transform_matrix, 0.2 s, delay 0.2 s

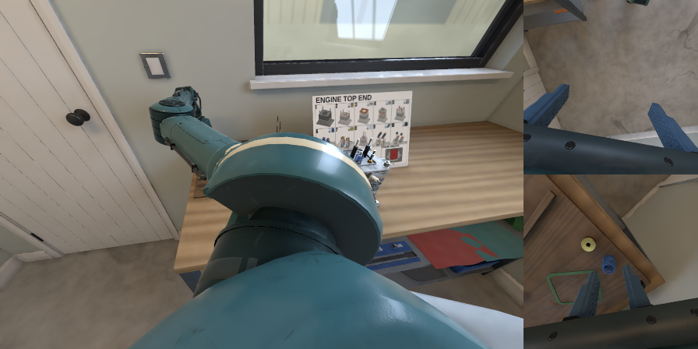R 448 -687 64, -2 -13 -99, 99 -14 0, 33. L 488 53 224, 0 0 -100, 0 100 0, 110. Base. Head -77 40. Camera 48 -83 455, 17 -75 -64, -98 -22 0
right matrix: 0.136 0.991 -0.020 0.448 0.983 -0.137 -0.125 -0.687 -0.127 -0.003 -0.992 0.064; gripper: 0.033
left matrix: -1.000 -0.001 0.000 0.488 -0.001 1.000 0.000 0.053 0.000 0.000 -1.000 0.224; gripper: 0.110
base: 0.000 0.000 0.000
head: -1.351 0.697

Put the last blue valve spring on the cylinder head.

right matrix: 0.137 0.991 -0.012 0.445 0.983 -0.137 -0.123 -0.689 -0.124 0.006 -0.992 0.038
head: -1.348 0.697
